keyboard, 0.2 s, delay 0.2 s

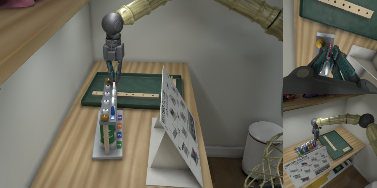R -116 549 1165, 0 100 -1, 99 0 -12, 10. Base. Camera 1557, 0 48 88, 100 0 0

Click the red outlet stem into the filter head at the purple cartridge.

> f5 x10
